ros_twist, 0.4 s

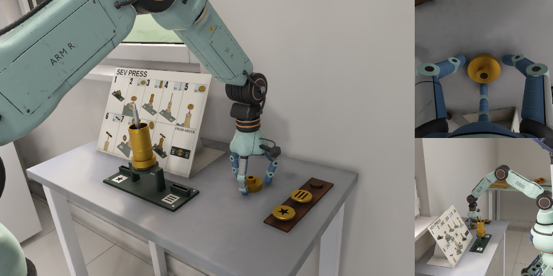R 542 -145 18, 1 0 -100, -56 83 -1, 74, tips 0 -45 147, 39 23 146, -38 22 147. Base. Camera -165 -443 470, 79 47 -39, 48 -88 -8

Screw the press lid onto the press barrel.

twist: {linear: {x: 0.000, y: 0.000, z: -0.002}, angular: {x: 0.00, y: 0.00, z: 0.00}}
gripper: {position: 0.051}
thumb: {thumb_x: 0.000, thumb_y: 0.033, thumb_z: 0.000}
index: {index_x: -0.026, index_y: -0.016, index_z: 0.000}
middle: {middle_x: 0.027, middle_y: -0.015, middle_z: 0.001}
cmd_vel: {linear: {x: 0.000, y: 0.000}, angular: {z: 0.000}}
